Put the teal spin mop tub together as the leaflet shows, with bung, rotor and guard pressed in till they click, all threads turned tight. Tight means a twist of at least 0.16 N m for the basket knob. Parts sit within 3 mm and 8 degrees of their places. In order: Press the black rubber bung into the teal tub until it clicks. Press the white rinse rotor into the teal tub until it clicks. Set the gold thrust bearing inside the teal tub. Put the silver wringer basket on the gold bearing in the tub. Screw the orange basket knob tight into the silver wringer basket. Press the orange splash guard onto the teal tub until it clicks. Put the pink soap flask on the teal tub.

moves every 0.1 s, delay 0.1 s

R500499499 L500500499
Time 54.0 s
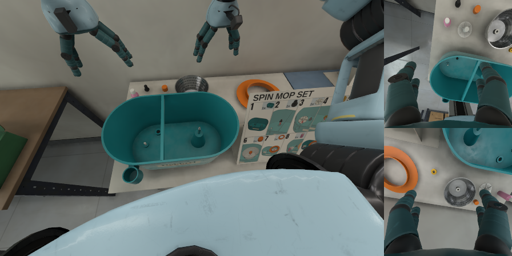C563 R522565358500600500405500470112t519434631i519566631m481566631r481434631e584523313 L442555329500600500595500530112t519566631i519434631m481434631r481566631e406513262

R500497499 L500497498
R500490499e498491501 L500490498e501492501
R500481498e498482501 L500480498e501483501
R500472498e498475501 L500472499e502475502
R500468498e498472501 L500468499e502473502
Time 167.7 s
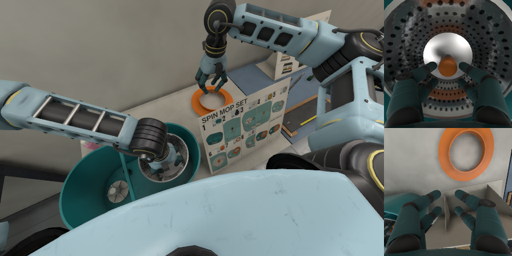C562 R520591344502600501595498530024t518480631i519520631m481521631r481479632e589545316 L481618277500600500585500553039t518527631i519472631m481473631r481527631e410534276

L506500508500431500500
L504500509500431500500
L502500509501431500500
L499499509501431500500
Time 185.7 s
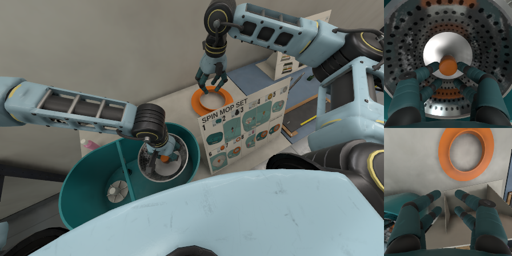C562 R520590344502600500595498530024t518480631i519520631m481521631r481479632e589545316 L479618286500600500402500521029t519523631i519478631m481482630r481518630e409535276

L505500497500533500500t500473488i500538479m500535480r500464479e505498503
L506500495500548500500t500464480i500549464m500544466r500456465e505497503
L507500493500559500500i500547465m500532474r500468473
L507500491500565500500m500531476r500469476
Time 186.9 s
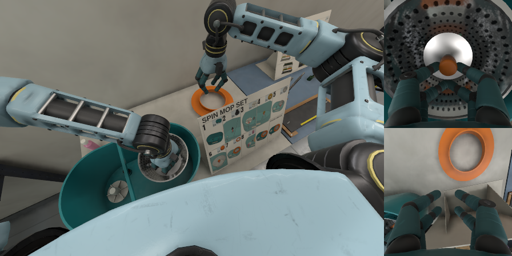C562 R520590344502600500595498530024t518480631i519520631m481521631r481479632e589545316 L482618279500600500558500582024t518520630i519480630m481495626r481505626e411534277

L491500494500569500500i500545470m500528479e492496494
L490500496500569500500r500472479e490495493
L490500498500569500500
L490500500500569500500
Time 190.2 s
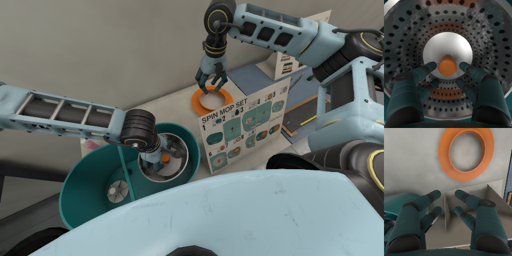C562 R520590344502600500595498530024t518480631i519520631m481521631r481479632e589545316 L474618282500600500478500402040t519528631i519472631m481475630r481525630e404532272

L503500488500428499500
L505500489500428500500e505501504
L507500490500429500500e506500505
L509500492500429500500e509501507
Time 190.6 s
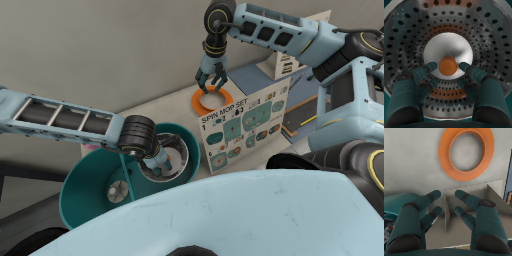C562 R520590344502600500595498530024t518480631i519520631m481521631r481479632e589545316 L474618278501600501560500420039t519528631i519472631m481473631r481527631e404533272

L510500494501429500500e510503508
L511500497500428500500e509504508
L511500499500428499500e509505507
L511500501500428499500e510505507
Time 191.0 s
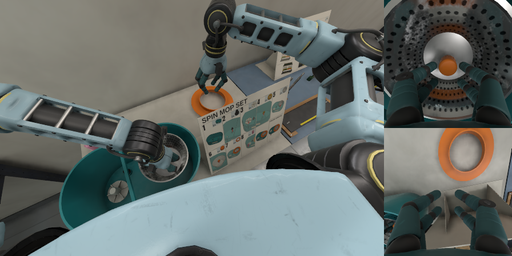C562 R520591344502600501595498530024t518480631i519520631m481521631r481479632e589545316 L478618277500600501600500493039t519528631i519472631m481473631r481527631e408534275

L510500503501428500500
L509500506501428500500
L507500508500429500500
L505499508500433499500
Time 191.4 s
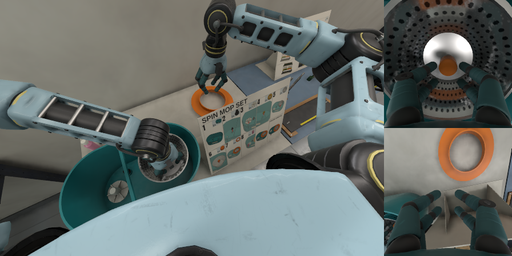C562 R520591344502600501595498530024t518480631i519520631m481521631r481479632e589545316 L481618278499600501570500571039t519528631i519472631m481473631r481527631e411535278

L503499505500453499500
L501500502501475500500
L500500500
hold
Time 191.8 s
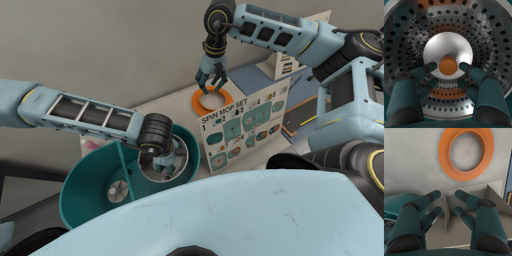C562 R520591344502600500595498530024t518480631i519520631m481521631r481479632e589545316 L483618280499600501516500599039t519528631i519472631m481473631r481527631e412537278

hold
hold
L499500499500502499500t500488500i500511500m500511500r500489500e501498499
L499500498500504499500t500491498i500513497m500514496r500487497
L499500498500507500500t500496500i500503500m500504500r500497500
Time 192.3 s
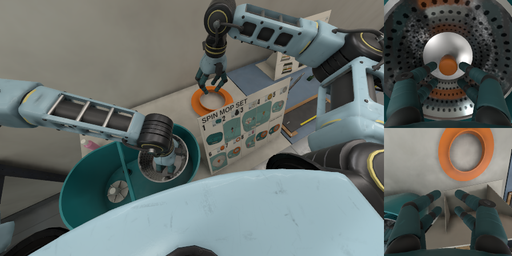C562 R520591344502600500595498530024t518480631i519520631m481521631r481479632e589545316 L483618280499600501514499599036t519526631i519474631m481474631r481526631e412537278

L499499497500512500500m500505500r500497501
L498499495500525500500t500494498i500508498m500506499r500495499
L497499492500540500500t500479492i500530487m500527487r500473488
L495500491500551500500t500468483i500546471m500541471r500459471
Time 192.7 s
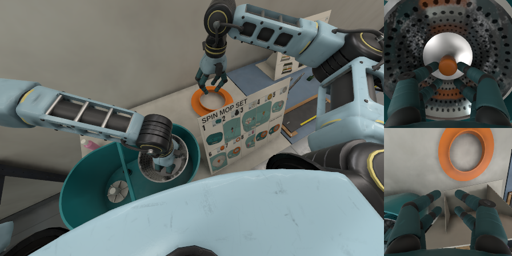C562 R520591344502600500595498530024t518480631i519520631m481521631r481479632e589545316 L482618280499600501529499596029t519522631i519477631m481483630r481518631e411536278

L493500491501557500500t500465480i500549464m500539468r500461468
L492500492501559500500t500465480m500532474r500467473e492495494
L490500493500560500500e491494493
L489500495500560500500e490495492
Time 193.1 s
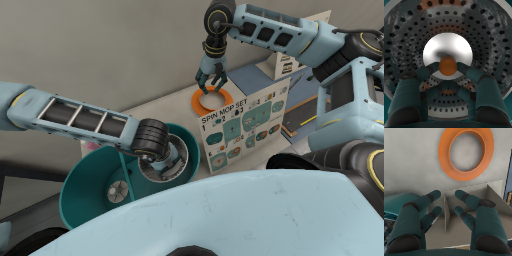C563 R520591344501600500595498530024t518480631i519520631m481521631r481479632e589545316 L481618277500600502581499559024t519520630i519479630m481496625r481505625e409535277

L489500497500560500500i500549463e490497492
L489500499500560500500e489497492
L489500500500558500500e489497492
L491500501500548500500
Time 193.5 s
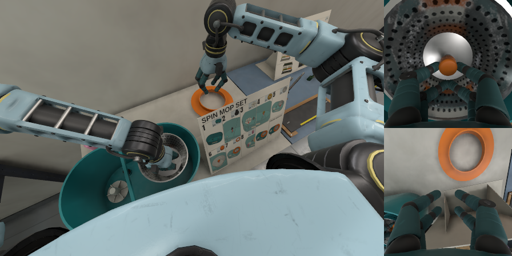C562 R520591344501600500595498530024t518480631i519520631m481521631r481479632e589545316 L477618276501600501600499491024t519520630i519480630m481496625r481505626e406533274

L493500501500537500500
L494500501500528500500
L495500501500525500500
L495500502500524500500
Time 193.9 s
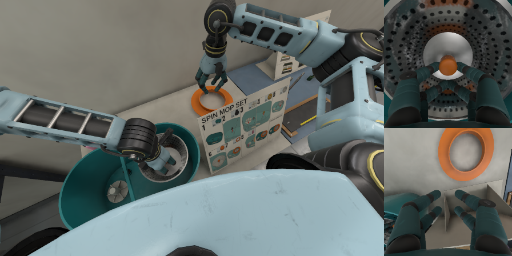C562 R519591344501600500595498530024t518480631i519520631m481521631r481479632e589545316 L475618277502600500582499443024t519520630i519480630m481496625r481505626e404533272

L496500502500524500500
L496500502500523500500
L496500502500523500500
L497500503500524500500
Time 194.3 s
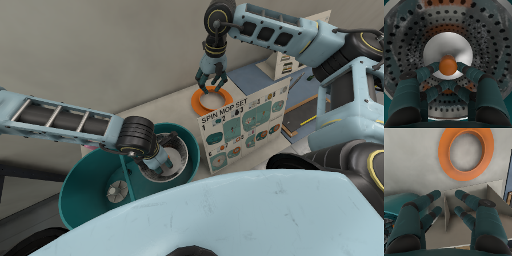C562 R520591344501600500595498530024t518480631i519520631m481521631r481479632e589545316 L474618278502600500563499422024t519520630i519480630m481496625r481505626e403533272

L497500503500524500500e499498499
L497500503500524500500
L498500503500523500500
L498500503500523499500
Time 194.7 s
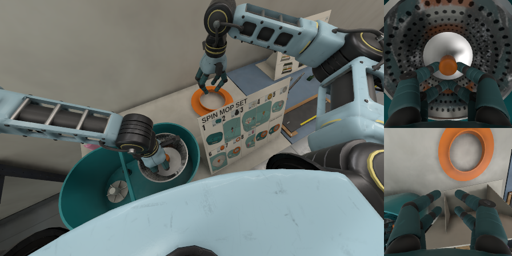C562 R520591344501600501595498530024t518480631i519520631m481521631r481479632e589545316 L473618279502600499538499407024t519520630i519480630m481496625r481505626e403533271

L498500504500524499500
L499500504501524500500
L499500504501524500500
L500500504500524500500
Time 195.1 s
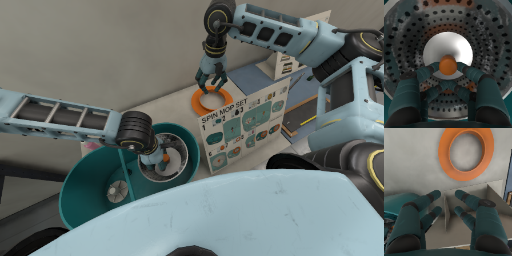C562 R520591344502600501595498530024t518480631i519520631m481521631r481479632e589545316 L473618281502600499510499401024t519520630i519480630m481496625r481505626e402533271

L500501504500523500500
L500501503500519500500
L500500499500500500500
hold
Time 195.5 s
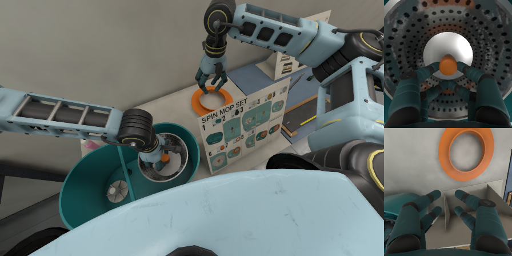C562 R519591344502600501595498530024t518480631i519520631m481521631r481479632e589545316 L473618282502600499484499401024t520520630i519480630m481496625r481505626e403533271

hold
hold
hold
L500500499500501500500
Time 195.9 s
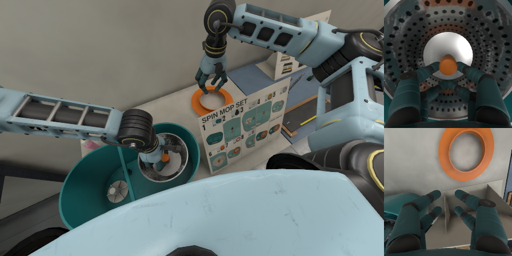C562 R520591344502600501595498530024t518480631i519520631m481521631r481479632e589545316 L473618282502600499489499401024t519520630i519480630m481496625r481505626e403534271

L500500500500505500500
L500500501500508500500
L500500501500507500500
hold
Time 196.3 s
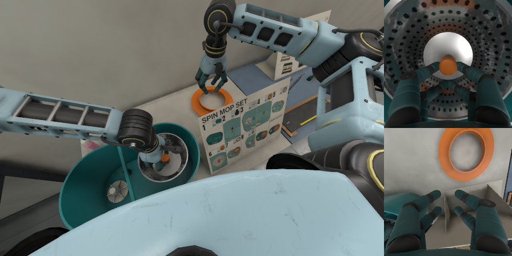C562 R520591344502600501595498530024t518480631i519520631m481521631r481479632e589545316 L473618282502600499484499401024t519520630i519480630m481496625r481505626e403534271

hold
Lt499466481i501548463m500532473
Li501548463
Li501548463
Lt499481493i501529486m500518489r500482489
Lt500499500i500499500m500499500r500499500
Lt500502500i500498500m500498500r500502500
Lt500504500i500496500m500496500r500504500
L499500499500501500500t500508500i500492500m500486502r500514502
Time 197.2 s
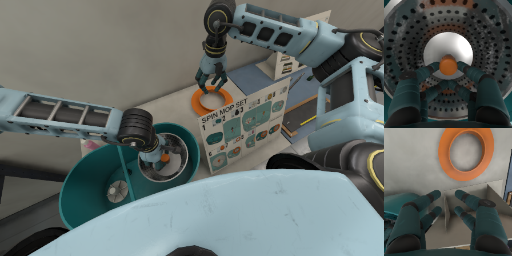C562 R520591344502600501595498530024t518480631i519520631m481521631r481479632e589545316 L473618282502600499482499402028t520522631i519478631m481493626r481507627e403534271

Lt499509500i500491500m500483503r500517503
Lt499506500i500495500m500483504r500517504
Lt499501500m500488503r500512503
hold
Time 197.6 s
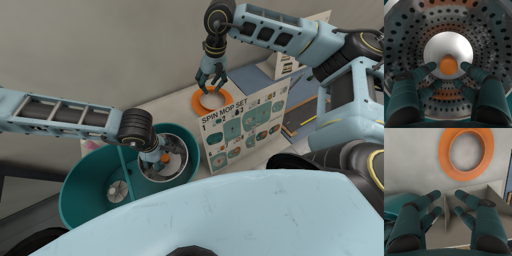C562 R520591344502600500595498530024t518480631i519520631m481521631r481479632e589545316 L473618282502600499481499402044t519531630i519471631m481479629r481521629e402534271

Lm500496501
L500500499r500502500
Lm500498500r500502500
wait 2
R500507500500498500500 L500492499500494500500
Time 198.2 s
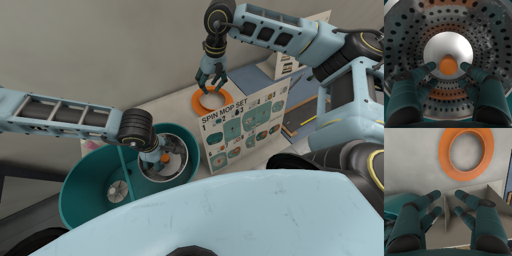C562 R520591344502600500595498530024t518480631i519520631m481521631r481479632e589545316 L473618282502600499481499402043t519530631i519471631m481471631r481529631e402534271

R500516502500494500500 L500483499500487500500
R499532505500489500500 L501468501500475500500
R499545507500485500500 L502455503500465501500e498476489
R499551507500483501500 L504447507500458501500e500470488
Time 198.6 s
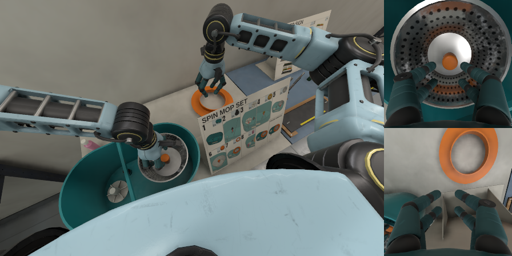C562 R519598346502600500593498538024t518480631i519520631m481521631r481479632e589547316 L473611283502600499501499400043t519530631i519471631m481471631r481529631e402531270

R500549507500484501500 L507445510500455501500
R500537505501487501500 L509447516500456500500
R501525503501491501500 L512452520500457500500
R500513501 L514460526500459500500
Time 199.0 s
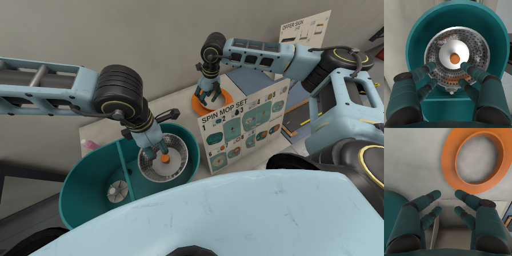C562 R519613348501600500585499553024t518480631i519520631m481521631r481479632e588553317 L475593287502600500551500414043t519530631i519471631m481471631r481529631e403521266

L517467531500460500500
L518476535500462500500e528484510
L518484535500465500500
L515491528500473500500
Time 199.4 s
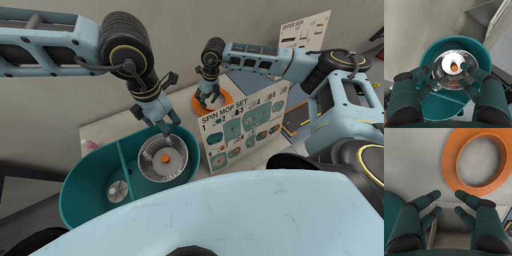C562 R519616349500600500583499556024t518480631i519520631m481521631r481479632e588554316 L481582298501600500585499447043t519530631i519471631m481471631r481529631e410515268

L511495520501481500500
L505498510501489500500
L501499504
hold
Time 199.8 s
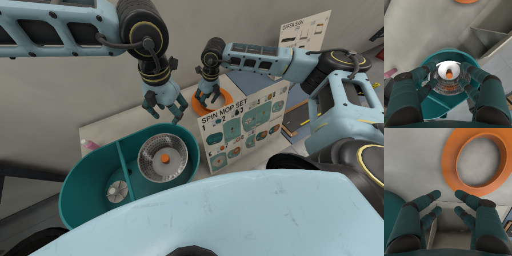C563 R519616348500600500583500556024t518480631i519520631m481521631r481479632e588554316 L484580305501600500594499467043t519530631i519471631m481471631r481529631e416513271

hold
hold
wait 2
B502494503
B506483507
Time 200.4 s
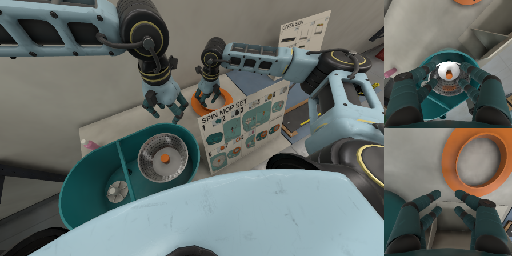C562 R519616349500600500583499556024t518480631i519520631m481521631r481479632e588554316 L484580306501600501594499467043t519530631i519471631m481471631r481529631e417513271

L502500500 B510472512
B514462516
B517454520
B519448522
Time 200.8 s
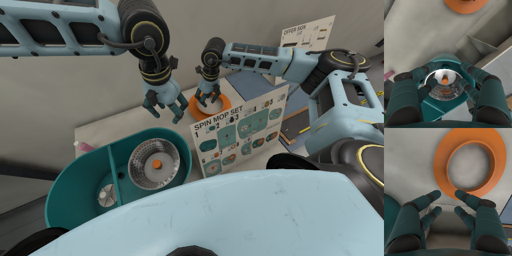C562 R520616349501600501583499556024t518480631i519520631m481521631r481479632e587555315 L485580306501600501594499467043t519530631i519471631m481471631r481529631e416513271

B520445524
B520445524
B520447523
B518451521
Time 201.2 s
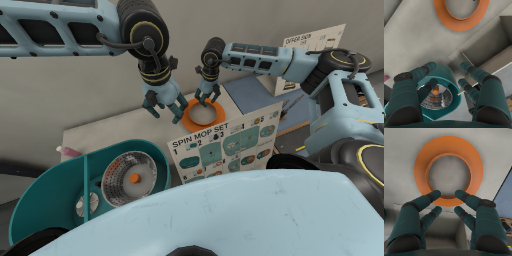C563 R519616349500600500583500556024t518480631i519520631m481521631r481479632e586554314 L484580306501600501594500467043t519530631i519471631m481471631r481529631e414513270

B515457519
R498499498 B512466515
B509477510
B505488505
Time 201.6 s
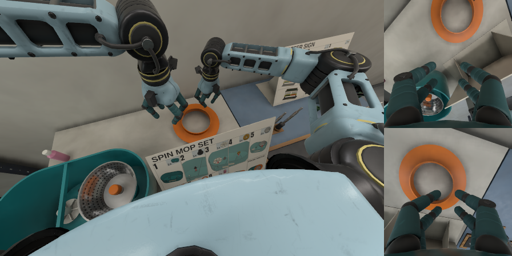C563 R518616348500600500583500556024t518480631i519520631m481521631r481479632e586554314 L484580305500600501594500467043t519530631i519471631m481471631r481529631e414513269

hold
hold
hold
hold
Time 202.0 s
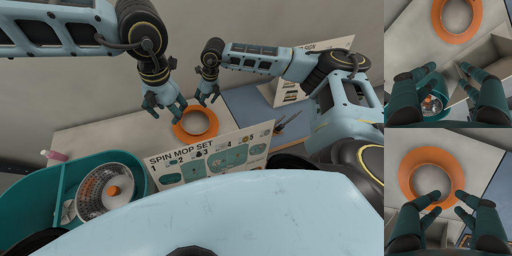C562 R519616348500600501583499556024t518480631i519520631m481521631r481479632e589554317 L484580305501600501594499467043t519530631i519471631m481471631r481529631e417513271

hold
hold
hold
hold
